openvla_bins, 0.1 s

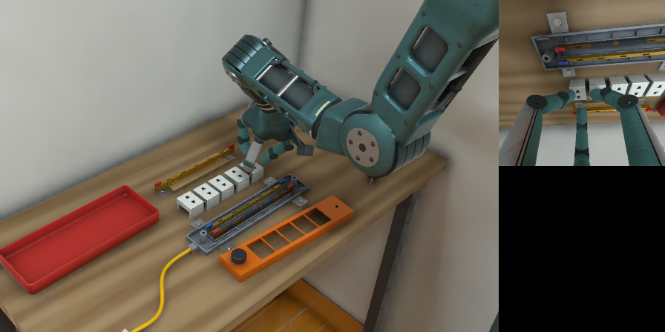R 10 -17 1129, -24 61 76, -96 -5 -27, 28, tips 0 -21 153, 20 12 152, -20 11 153. Base. Camera 733, 5 -79 -61

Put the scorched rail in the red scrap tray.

128 131 124 123 149 163 23 128 128 128 128 128 128 128 128 128 128 128 128
